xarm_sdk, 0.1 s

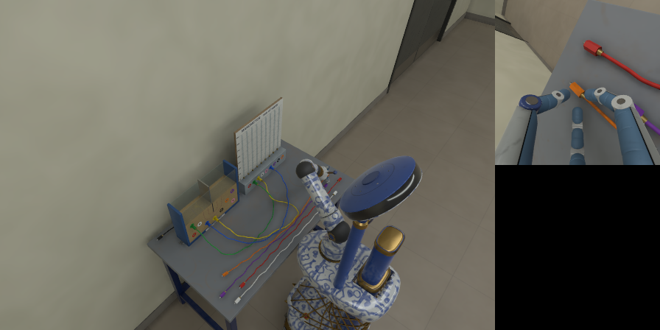R 406 -470 41, 1 -67 -75, -2 75 -67, 27, tips 0 -22 147, 18 11 146, -19 11 147. Base. Camera -269 986 1768, 47 -50 -72, -75 -66 -3
arm.set_servo_cartesian([406.0, -469.9, 41.1, -138.2, 0.0, -178.8])
arm.set_gripper_position(161)
arm.move_thumb(0.0, -21.5, 146.7)
arm.move_index(18.4, 10.6, 146.5)
arm.move_middle(-18.7, 10.8, 146.6)
base.move(0.0, 0.0, 0.0)

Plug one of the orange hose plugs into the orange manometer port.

arm.set_servo_cartesian([406.7, -479.2, 22.9, -138.1, 0.1, -178.7])
arm.set_gripper_position(164)
arm.move_thumb(0.0, -21.6, 146.7)
arm.move_index(18.3, 10.7, 146.5)
arm.move_middle(-19.2, 11.0, 146.7)
base.move(0.1, 0.0, 0.0)
